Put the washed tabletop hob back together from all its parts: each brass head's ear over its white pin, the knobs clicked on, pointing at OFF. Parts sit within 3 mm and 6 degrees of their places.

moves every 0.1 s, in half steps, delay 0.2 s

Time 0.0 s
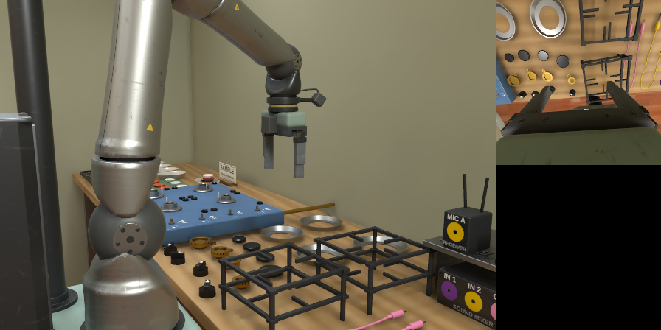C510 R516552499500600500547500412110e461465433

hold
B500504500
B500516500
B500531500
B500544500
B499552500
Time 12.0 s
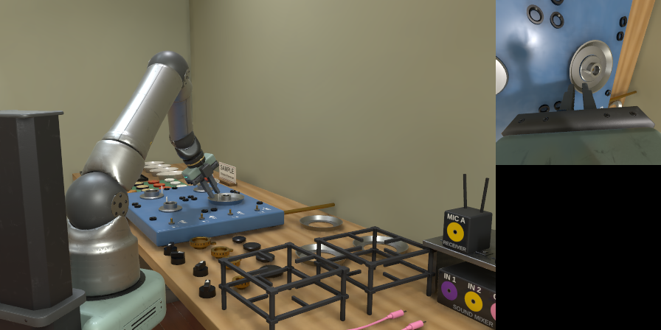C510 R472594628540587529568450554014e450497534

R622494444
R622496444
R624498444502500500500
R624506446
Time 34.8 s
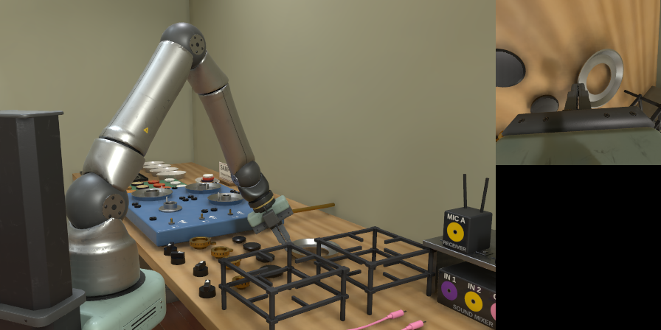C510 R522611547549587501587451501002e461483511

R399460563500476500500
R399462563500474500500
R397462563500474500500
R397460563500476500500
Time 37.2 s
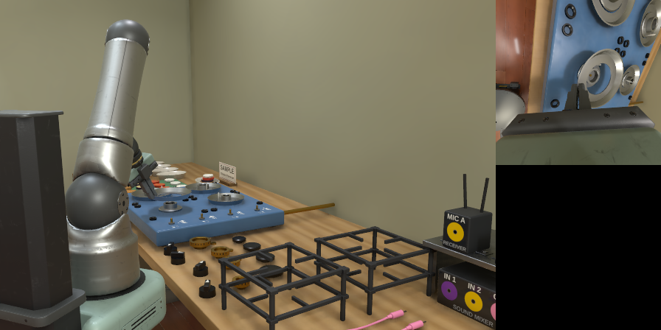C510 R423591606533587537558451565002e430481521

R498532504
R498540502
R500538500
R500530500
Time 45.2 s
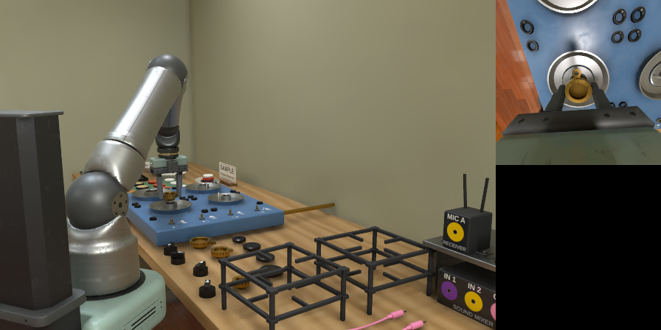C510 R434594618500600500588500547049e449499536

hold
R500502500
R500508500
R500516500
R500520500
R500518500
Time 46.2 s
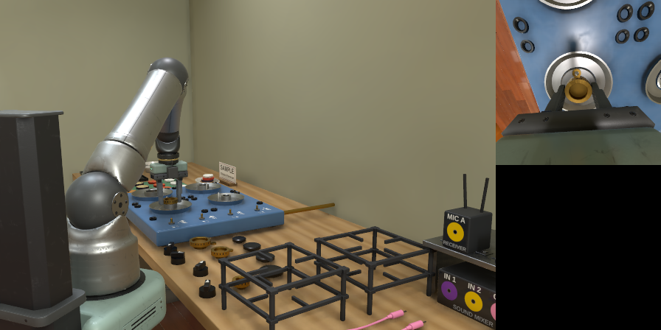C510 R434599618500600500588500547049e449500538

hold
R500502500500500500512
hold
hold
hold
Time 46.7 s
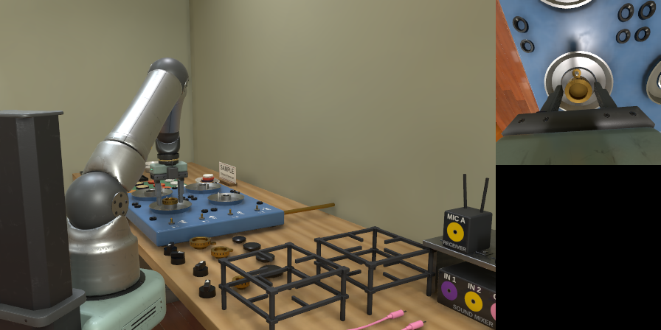C510 R434599618500600500588500547061e449501538

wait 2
R500478500500502500500
R503456494500506500500
R516450471502526502500
R528460446504548502500
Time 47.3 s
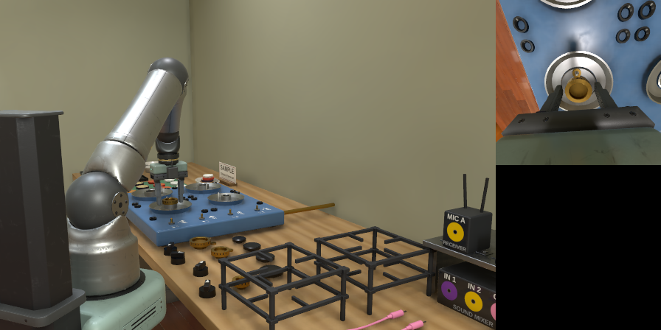C510 R434598618500600500589500546061e449500537

R538476427506566501500
R541492416506574501493
R545502414504576500500
R545506414504576500500
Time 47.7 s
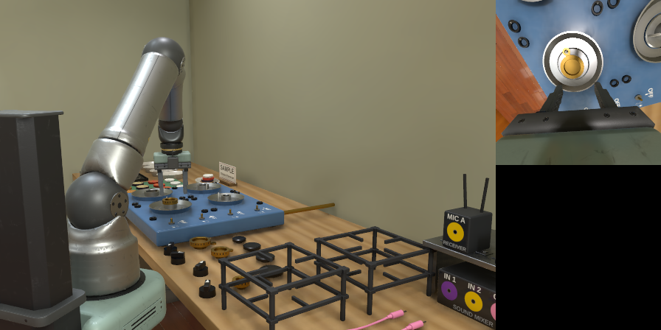C510 R441589605500600504600500507061e448484521

R545510414506576498500
R545510414506576498500
R543510414504576498500
R547512414504578496500
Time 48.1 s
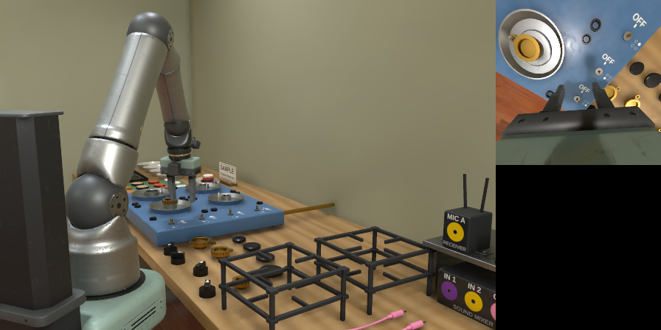C510 R450590588504600508590500457054e444477511

R547512412503578494500
R545512412501576494500
R545512412501576494500
R545510412501576494500
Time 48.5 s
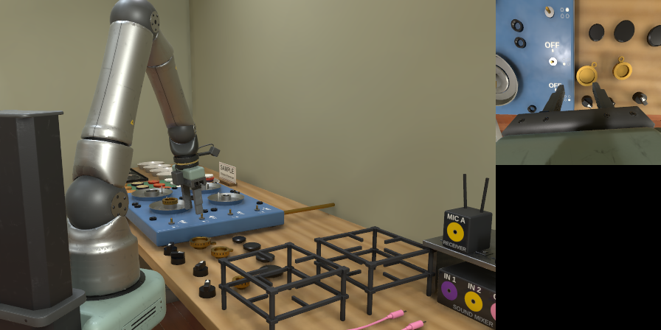C510 R460593568511599507550500413054e438471501

R545510410500576494500
R545512410498576494500
R543512410498576494500
R543510408498578494500
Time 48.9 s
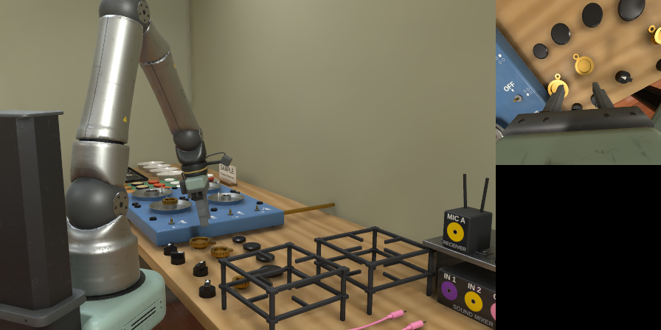C510 R470595548518598499493501400054e436468495

R543512408496578494500
R543512408496576494500e520502496
R541514408494576497500e524504500
R539516408494576497500e527508508
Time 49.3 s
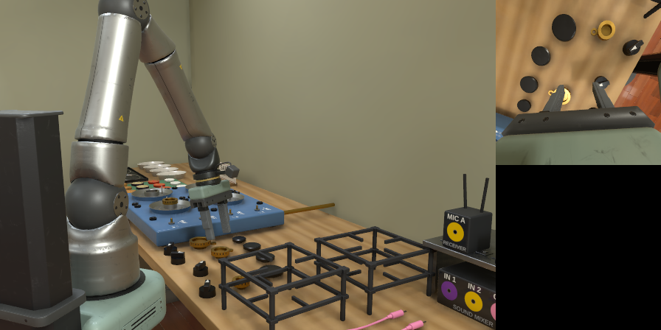C510 R480598528517598486438500422054e437468493

R537522413494576497500
R535526417494570499500
R527532438496552498500
R517532462496532498500
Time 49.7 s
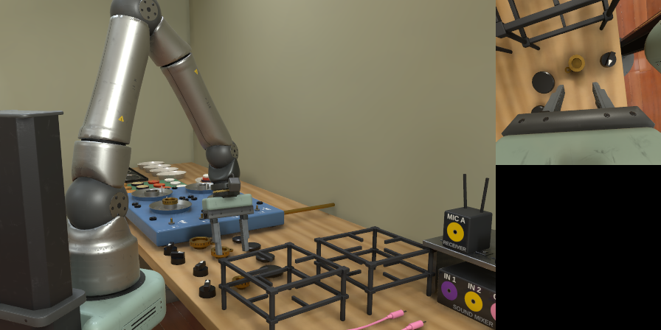C510 R488602507508596474404500471054e443469494

R507520483498516500500
R504506496500504500500
R500500500
hold
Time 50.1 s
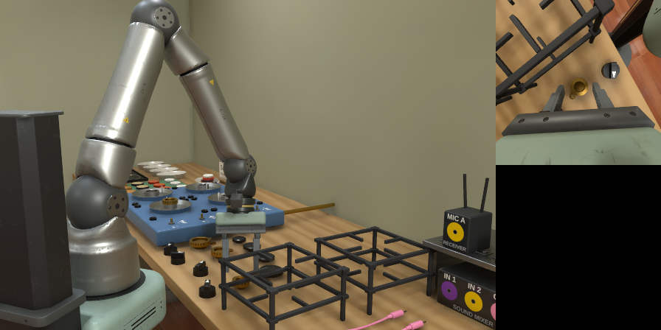C510 R493608498500596471400500499054e450473500

hold
hold
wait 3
R498512500
R496526500
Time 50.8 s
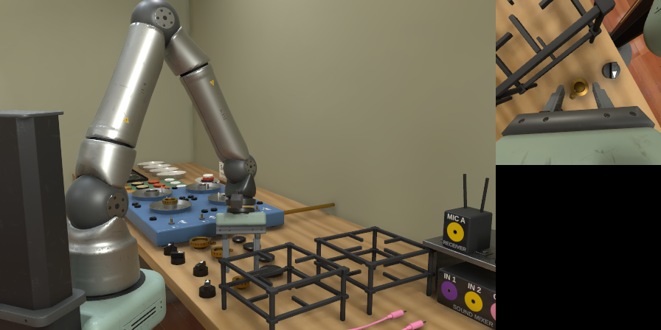C510 R493608498500596471400500499054e450473500

R498530500
R500528498
R500520500
R500510500
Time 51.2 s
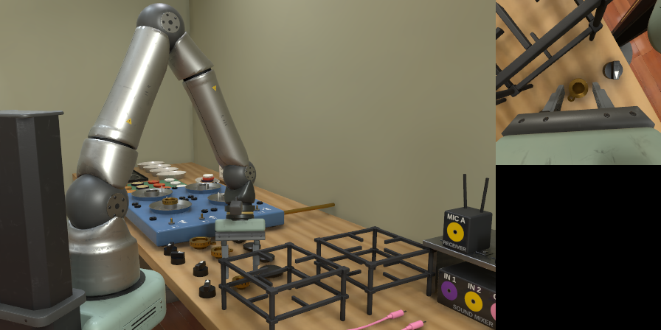C510 R492613498500596471400500499054e453476504

R500504500
hold
hold
R500500500500500500475
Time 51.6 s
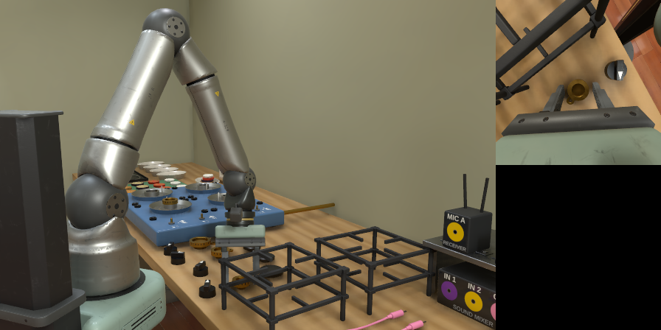C510 R492615498500596471400500499054e455477506

hold
hold
hold
hold
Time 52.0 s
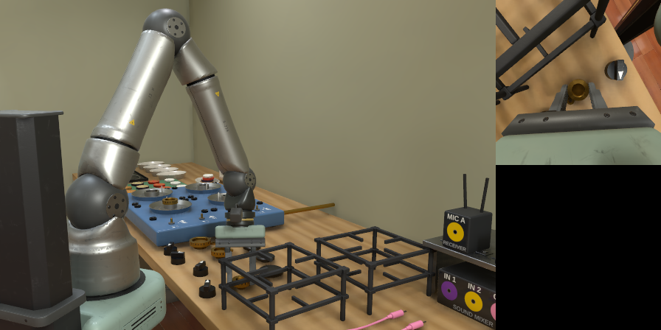C510 R492616498500596471400500499039e455477506

hold
R499488514500492500500
R499478532500482500500
R496472569500464500500
R494470601500444500500
R492470617500436500500
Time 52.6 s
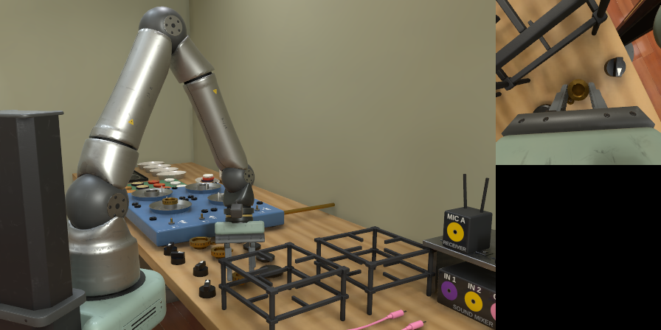C510 R492613501502596471400500492039e452476505

R492472621500434500500
R492474623500434500500
R492476623500434500500
R492474623502434500500e495506512
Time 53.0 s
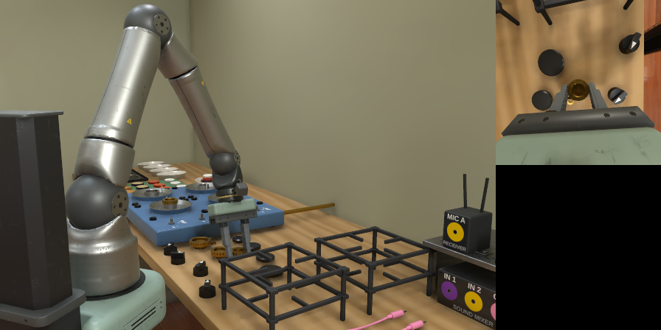C510 R491607526515596475415500448039e444475507

R490474623502432500500e501508514
R490474623500432500500e504510520
R490476625500434500500e506514524
R488474623502434500500
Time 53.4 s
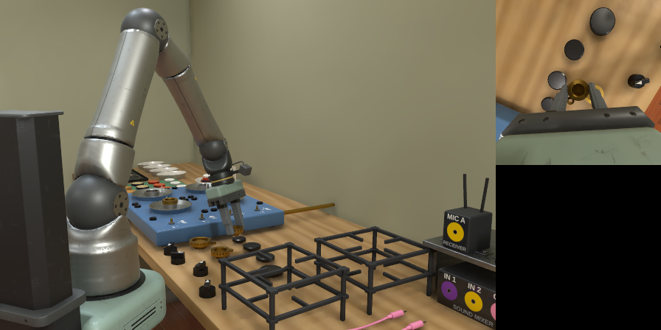C510 R488601553526596486452500412039e442476511

R488474623502434500500
R488474623500434500500
R488476623500434500500
R486474624502434500500
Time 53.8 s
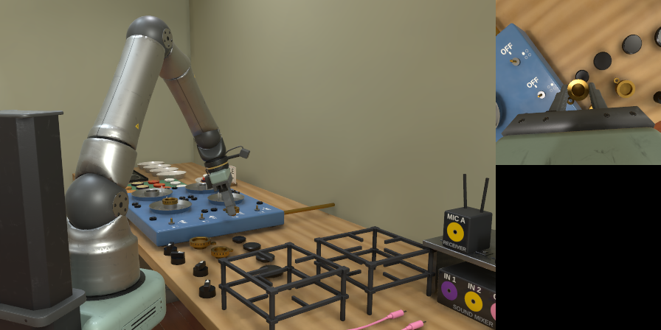C510 R486595581529596501502500400039e444480517

R486474624502432500500
R486478626502432500500
R486482624500432500500
R486494622500434500500e545574552
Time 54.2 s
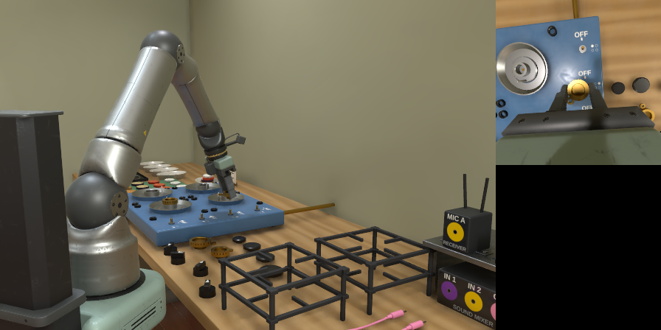C510 R483590609525596515552500414039e450487524

R486510616502438500500e541586557
R491530581502456500500
R494540545502474500500
R498528518
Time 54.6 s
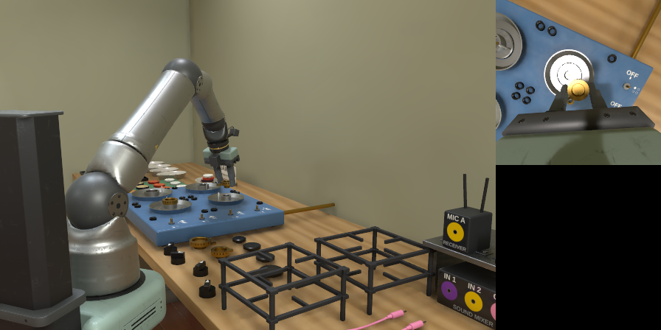C510 R479588636515596525587500450039e459504536

R498510504500498500500
hold
hold
hold
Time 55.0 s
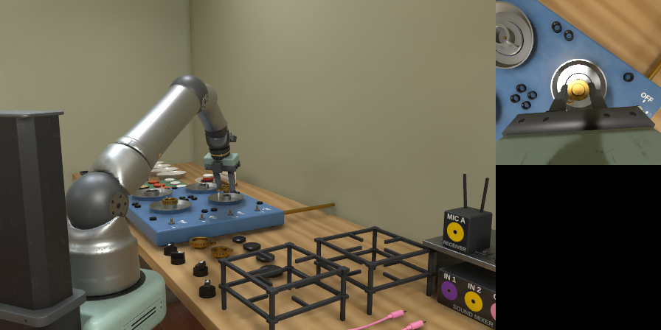C510 R478594642511596527592500461039e461511541

R500504498
R500508498500500502500
R500516498
R500520498
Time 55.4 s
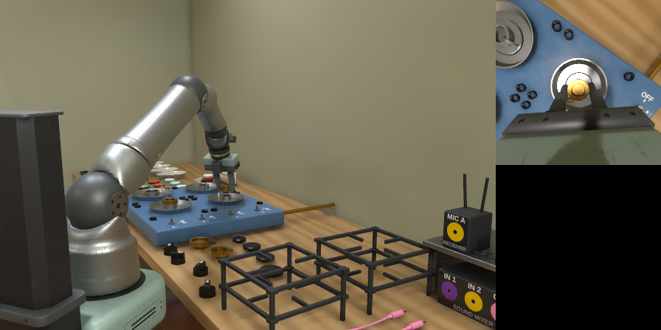C510 R478595642511596527592500461039e461511541

R500520500
R500514500
R500506500
hold
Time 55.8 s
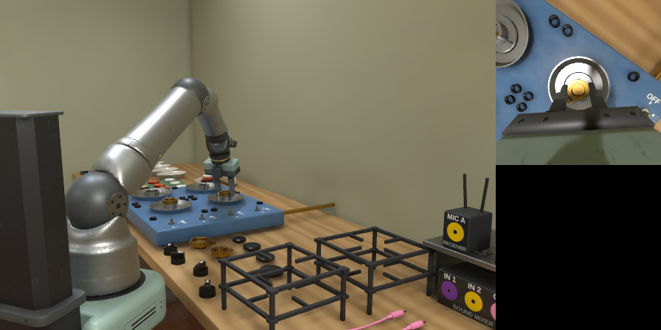C510 R478599642511596527592501461039e461512541

hold
R500504500500500500512
hold
hold
R500498500
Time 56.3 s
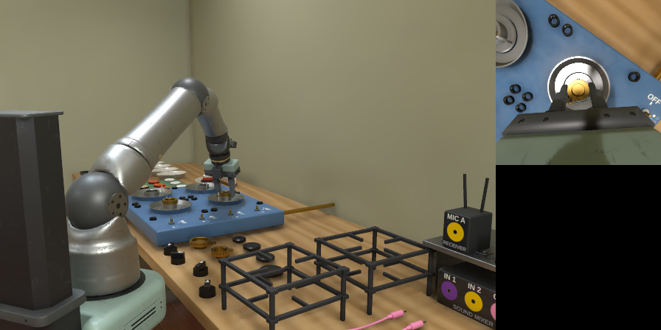C510 R478599642511596527592501461051e461513541

hold
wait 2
R500476500
R499450492498502500500
R501440462488508505500
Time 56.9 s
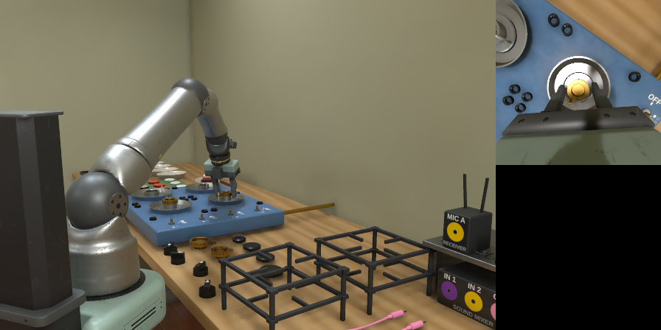C510 R478599642511596527592501461051e461513541

R502446428479516512500
R503470395469522517500
R502496375464526521513
R501516371462528523500
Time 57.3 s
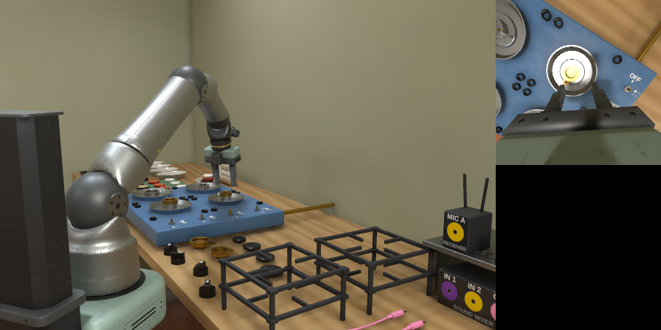C510 R479587631507599516588501453051e461505537

R501524369462530525500e535484463
R499526372464528529500
R499528372466528531500
R497526372469528533500
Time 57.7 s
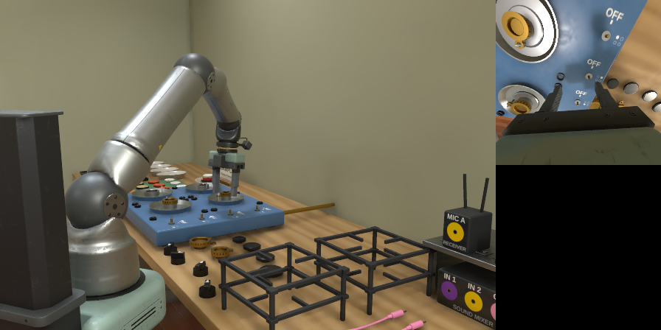C510 R479590602489599488576500435064e466499528

R498524374471528533500
R498526376473528534500
R496528378473528536500
R496534382475528536500e558518455
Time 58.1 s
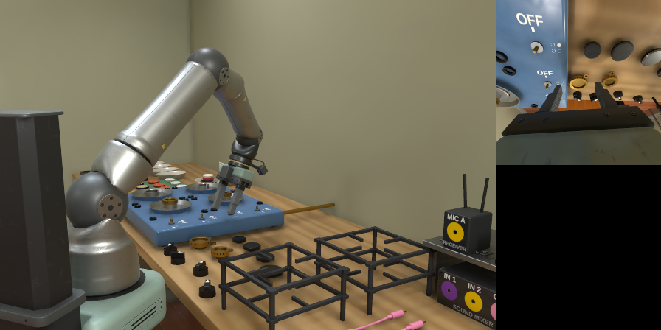C510 R478595574462588472560501420064e475496519

R497538392479526536500
R499538420486518527500
R498538454493512515500
R498524480497506506500
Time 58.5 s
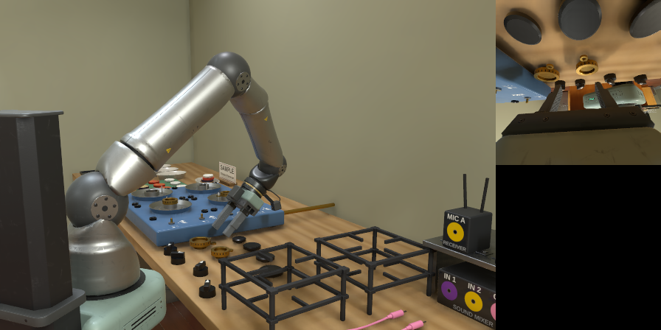C510 R478603550435569469543500410064e486499509

hold
hold
hold
hold
hold
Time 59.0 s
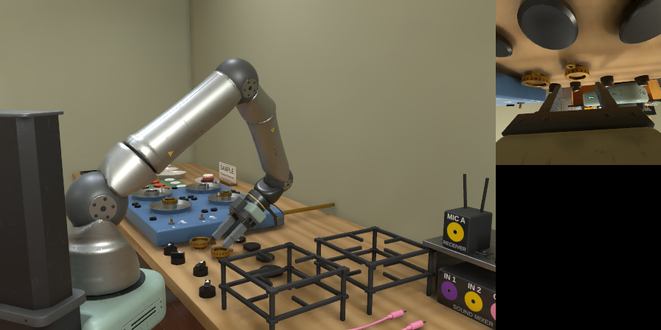C510 R477607546431566470540500408064e491503507

hold
R500512500
R500526500
R500532500498500500500
R498530500
R498520500
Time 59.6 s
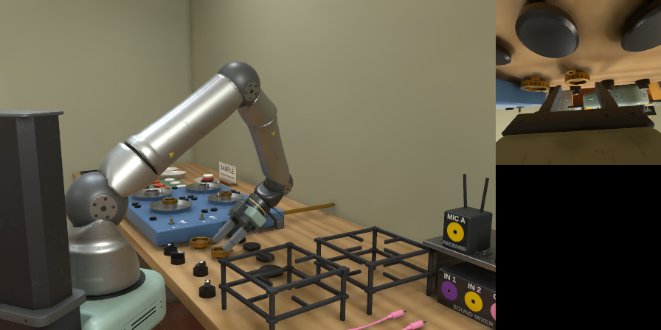C510 R477611546431566470540500408064e492505508

R500510500
hold
hold
R500500500500500500476
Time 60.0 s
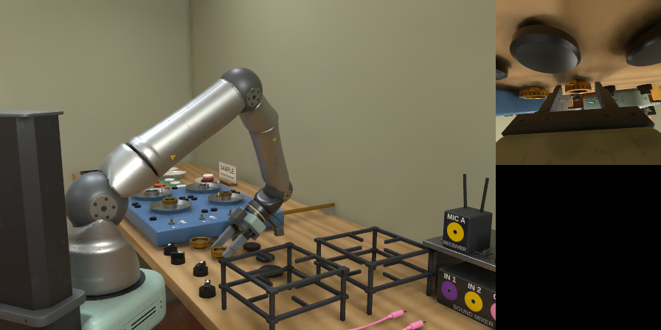C510 R477614546431565470540499408064e493508510

hold
hold
hold
hold
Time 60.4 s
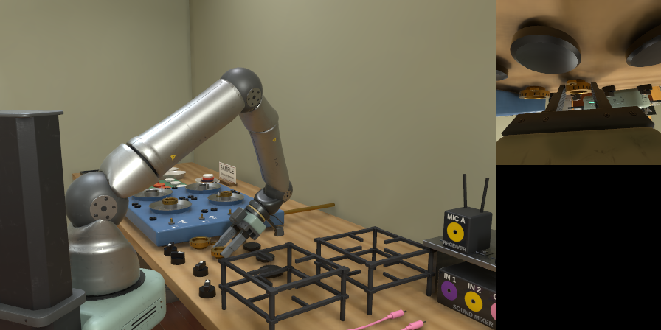C510 R477614546431565470540499408048e493508510

hold
R499476506500502500500
R498450518500506500500
R490432551500518500500
R483428586500530500500
R477440610500538500500
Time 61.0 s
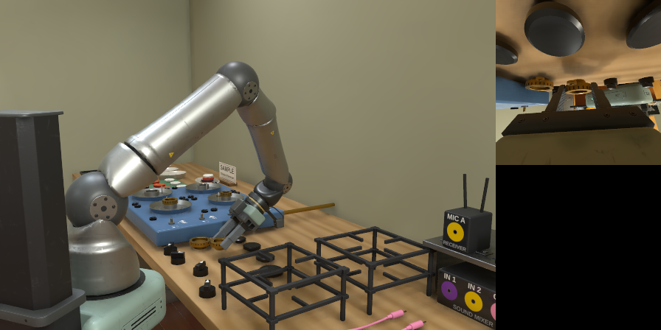C510 R477607549430566473536499407048e491505509

R474456623500544502500
R475468631502546502500e492508521
R475474631502546500500e490510523
R477478630500546500500
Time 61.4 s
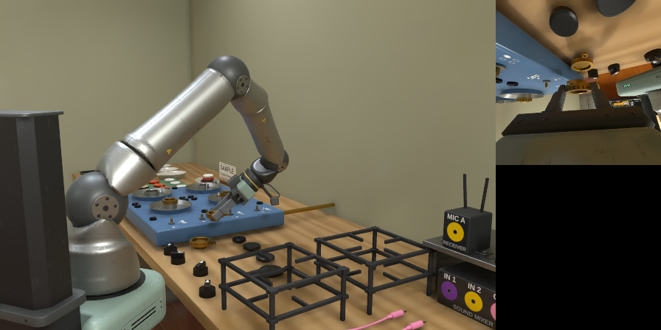C510 R472595574425566494507499400048e486501512

R477478632500548500500
R477478632502548500500
R479478630502546500500
R481478630500548500500
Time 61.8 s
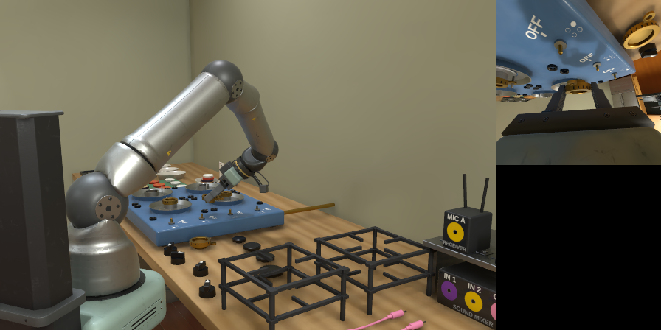C510 R466590603428566521471499404048e482503518

R481478630500548500500
R481478630502548500500
R483480630502548500500
R485480630502548500500
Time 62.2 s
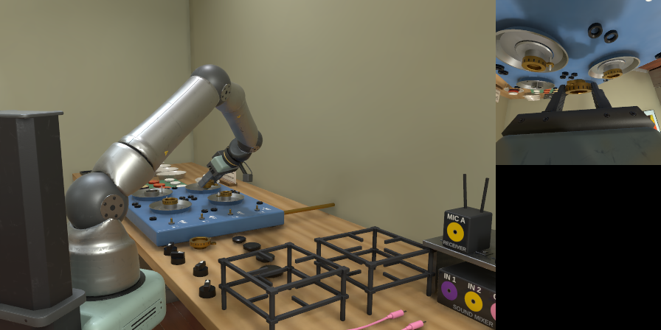C510 R462585632439566544440499420048e475505527

R483480630502548500500
R485486630500548498500
R485498628500546498500
R486524620502544500500
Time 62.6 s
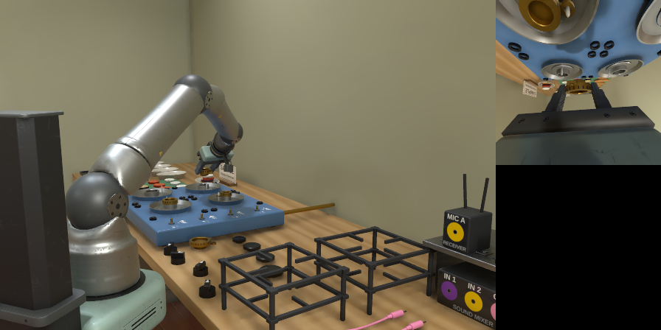C510 R458580661459566563416499446048e463511539

R488548601502540500500
R491558565502526498500
R494556529
R503534508502504500500
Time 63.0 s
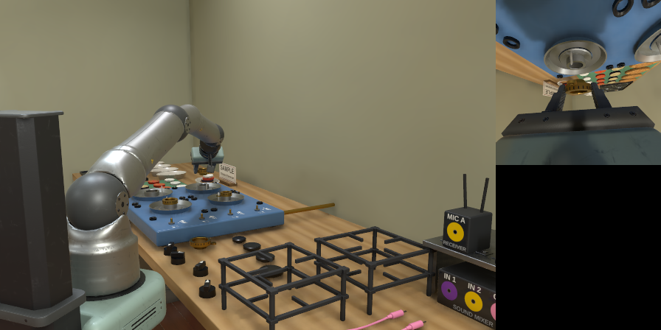C510 R454587685479566572404498474048e448529554

hold
hold
hold
hold
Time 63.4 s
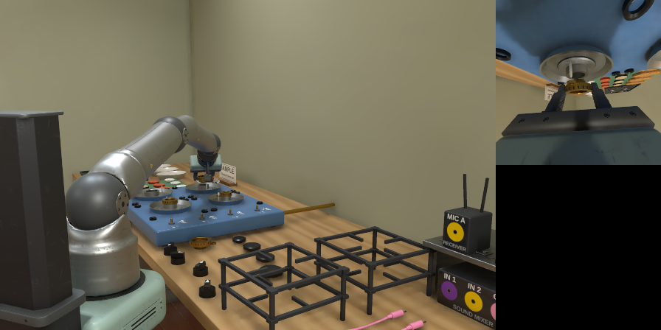C510 R454593687482565573403499477048e445537557

R500504498
R500510496502500500500
R502516496
R502520498
R500520500
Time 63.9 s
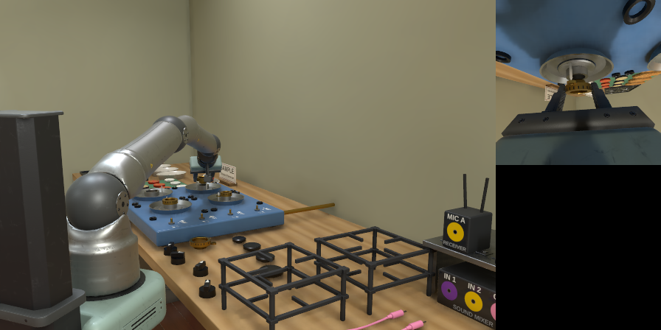C510 R454594686482565574403499477048e446536557

R500516500
R500506500
hold
hold
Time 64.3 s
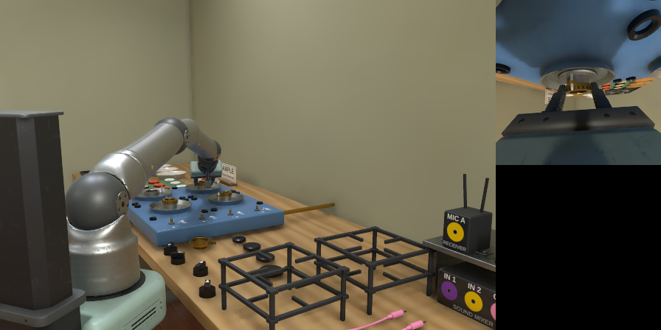C510 R454598686482565574403499477048e446538557

R500504500500498500513
hold
hold
hold
hold
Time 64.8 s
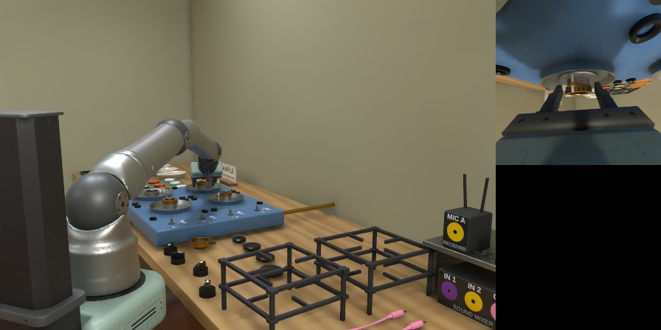C510 R455599686481565574403499476061e447539557

hold
R500474498
R499450490
R502448458496498498500
R505458421494496499500
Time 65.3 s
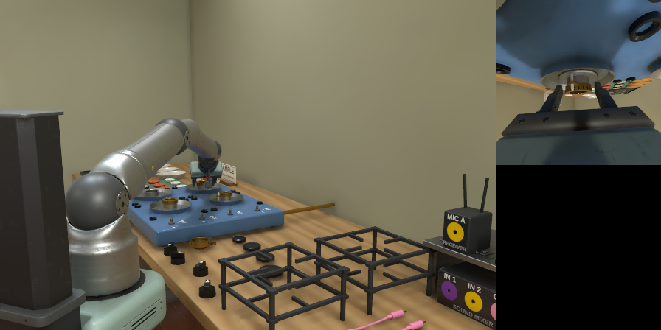C510 R455596686481565574403499476061e447537557

R509470393492496497500
R507486373490494497513
R507500365488492497500e539400416
R508506361488492497500
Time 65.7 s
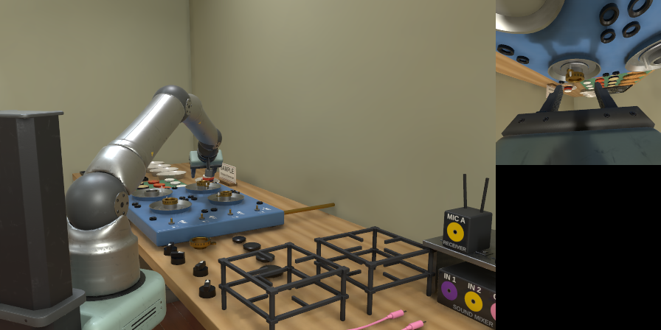C510 R456587670481568571403500474061e450513546

R508508361488494497500
R508508361488494497500
R511508363488492497500
R511508363488492497500
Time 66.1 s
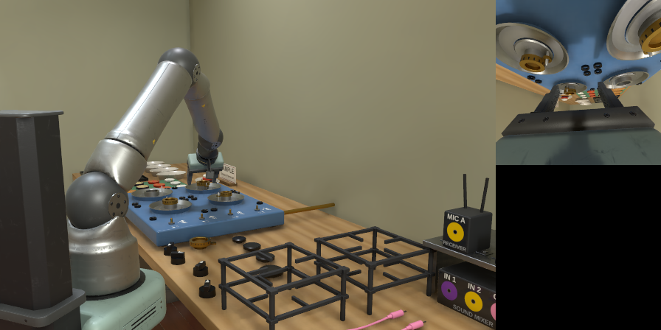C510 R457587640480574564405500469074e458493528

R511508363488492497500
R511508363490492497500
R511514363490494497500
R511520365488494497500
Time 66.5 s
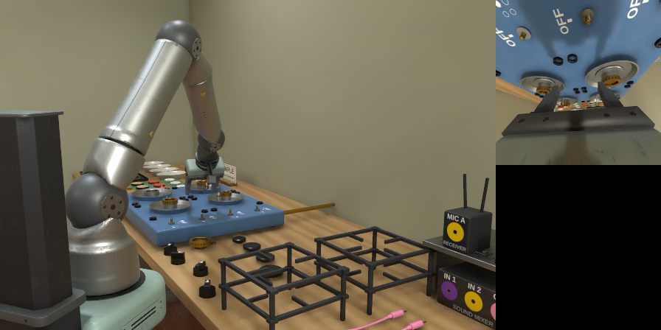C510 R459588609478579557407500464074e460481509

R510542375490494497500
R509568387490494497500e543508462
R508574423492496499500e565526481
R503566464e572538498
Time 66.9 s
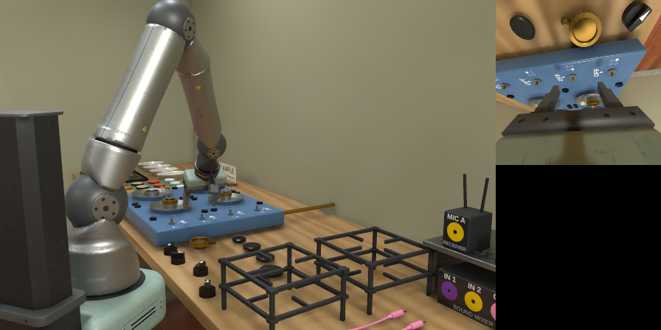C510 R461594579479584550408501460074e460475494

R501544488
R500518496
hold
hold
